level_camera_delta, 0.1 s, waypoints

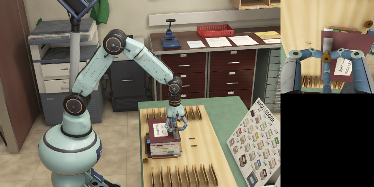R 131 921 1456, 1 100 0, -92 1 40, 21, tips 0 -21 132, 14 9 131, -16 8 132. Base. Camera 1058, -2 44 90, 100 5 0

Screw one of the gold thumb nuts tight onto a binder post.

R499503501501500500486t500505498i496496498m506496497 B500500500
